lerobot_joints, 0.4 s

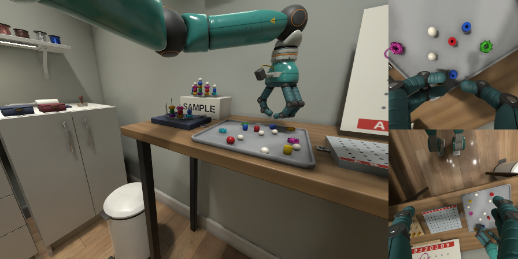R joints 144 40 -70 100 120 -98 6, 370 41 1045, 0 0 -100, 0 100 0, 126, tips 0 -75 146, 12 74 147, -12 74 147. L joints 104 55 -61 77 -95 97 107, 615 198 841, 1 0 -100, 46 89 1, 21, tips 0 19 129, 12 -18 130, -12 -18 130. Torso joints 358. Base. Camera 158 66 926, 67 68 -28, 71 -70 0
{"right_j1.pos": 144.0, "right_j2.pos": 40.2, "right_j3.pos": -70.0, "right_j4.pos": 100.1, "right_j5.pos": 120.0, "right_j6.pos": -97.9, "right_j7.pos": 6.0, "right_grip.pos": 100, "right_thumb_x.pos": 0.0, "right_thumb_y.pos": -74.9, "right_thumb_z.pos": 145.6, "right_index_x.pos": 11.5, "right_index_y.pos": 73.6, "right_index_z.pos": 146.7, "right_middle_x.pos": -11.5, "right_middle_y.pos": 73.6, "right_middle_z.pos": 146.7, "left_j1.pos": 104.2, "left_j2.pos": 55.2, "left_j3.pos": -61.2, "left_j4.pos": 76.7, "left_j5.pos": -94.7, "left_j6.pos": 96.5, "left_j7.pos": 106.8, "left_grip.pos": 16, "left_thumb_x.pos": 0.0, "left_thumb_y.pos": 19.4, "left_thumb_z.pos": 129.2, "left_index_x.pos": 11.5, "left_index_y.pos": -18.4, "left_index_z.pos": 130.3, "left_middle_x.pos": -11.5, "left_middle_y.pos": -18.1, "left_middle_z.pos": 130.3, "t1.pos": 358.2, "forward.pos": 0.0, "left.pos": 0.0, "turn_left.pos": 0.0}

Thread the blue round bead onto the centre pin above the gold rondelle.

{"right_j1.pos": 143.9, "right_j2.pos": 40.2, "right_j3.pos": -70.0, "right_j4.pos": 100.1, "right_j5.pos": 119.9, "right_j6.pos": -97.9, "right_j7.pos": 5.9, "right_grip.pos": 100, "right_thumb_x.pos": 0.0, "right_thumb_y.pos": -74.9, "right_thumb_z.pos": 145.6, "right_index_x.pos": 11.5, "right_index_y.pos": 73.6, "right_index_z.pos": 146.8, "right_middle_x.pos": -11.5, "right_middle_y.pos": 73.6, "right_middle_z.pos": 146.8, "left_j1.pos": 103.7, "left_j2.pos": 55.4, "left_j3.pos": -61.1, "left_j4.pos": 76.9, "left_j5.pos": -94.8, "left_j6.pos": 95.6, "left_j7.pos": 106.7, "left_grip.pos": 16, "left_thumb_x.pos": 0.0, "left_thumb_y.pos": 19.5, "left_thumb_z.pos": 129.1, "left_index_x.pos": 11.5, "left_index_y.pos": -18.7, "left_index_z.pos": 130.4, "left_middle_x.pos": -11.5, "left_middle_y.pos": -17.7, "left_middle_z.pos": 130.0, "t1.pos": 358.2, "forward.pos": 0.0, "left.pos": 0.0, "turn_left.pos": 0.0}
